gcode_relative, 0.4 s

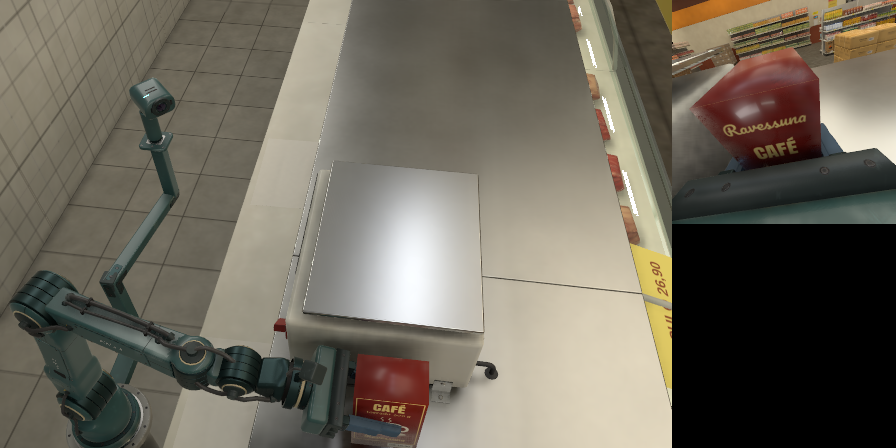R 583 -79 78, 96 2 -26, 2 -100 0, 60. Camera 548 -428 857, -9 65 -75, 99 13 0

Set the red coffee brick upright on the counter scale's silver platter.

G91 G1 X-6.3 Y-1.8 Z27.7 A0.0 B0.0 C0.0 S49.9
